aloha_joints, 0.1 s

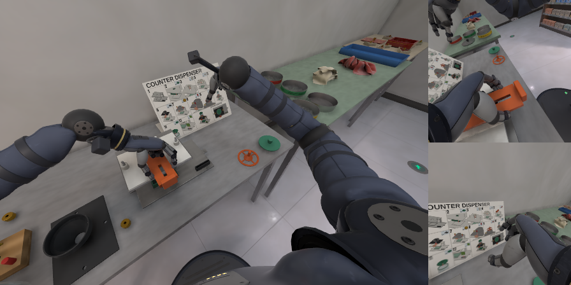R joints 63 39 -43 113 25 -95 82, 627 -205 286, 45 21 -87, 79 -54 29, 43, tips 15 7 124, 15 87 125, 6 44 74, -10 40 66, -22 39 59. L joints 75 40 -73 108 104 -65 -4, 424 30 168, -32 -10 -94, -29 96 0, 54, tips 15 -10 125, 23 -79 126, 7 -79 125, -10 -43 56, -22 -42 50. Torso joints 596. Base. Head -21 47. Camera 125 -28 567, 64 -24 -73, -35 -94 0
[1.313, 0.700, -1.275, 1.892, 1.811, -1.140, -0.068, 0.56, 0.015, -0.010, 0.125, 0.023, -0.079, 0.126, 0.007, -0.079, 0.125, -0.010, -0.043, 0.056, -0.022, -0.042, 0.050, 1.098, 0.684, -0.750, 1.981, 0.436, -1.655, 1.425, 0.45, 0.015, 0.007, 0.124, 0.015, 0.087, 0.125, 0.006, 0.044, 0.074, -0.010, 0.040, 0.066, -0.022, 0.039, 0.059, 0.596, 0.000, 0.000, 0.000, -0.362, 0.818]

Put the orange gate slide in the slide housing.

[1.302, 0.702, -1.276, 1.892, 1.805, -1.132, -0.079, 0.41, 0.019, -0.052, 0.114, 0.022, -0.057, 0.121, 0.005, -0.058, 0.119, -0.010, -0.043, 0.056, -0.021, -0.042, 0.050, 1.098, 0.684, -0.750, 1.981, 0.436, -1.655, 1.425, 0.45, 0.015, 0.007, 0.124, 0.014, 0.087, 0.125, 0.006, 0.044, 0.073, -0.010, 0.040, 0.066, -0.021, 0.039, 0.059, 0.596, 0.000, 0.000, 0.000, -0.362, 0.818]
